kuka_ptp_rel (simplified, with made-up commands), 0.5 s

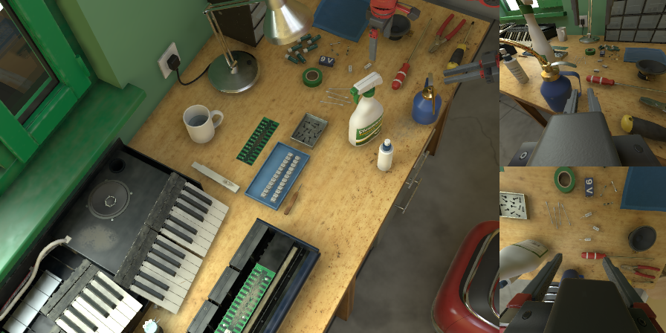R joints 44 33 -29 1 9 -34 15, 679 -181 181, 0 0 -100, 0 -100 0, 80. L joints -53 16 -17 9 -87 -35 98, 485 -230 89, 83 39 -40, 43 -90 0, 17. Torso joints 650. Camera 269 875 1527, 34 -36 -87, -85 -52 -12

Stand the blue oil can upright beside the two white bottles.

L: PTP_REL {A1 2.42, A2 -0.84, A3 2.72, A4 0.26, A5 1.29, A6 2.55, A7 -0.83}
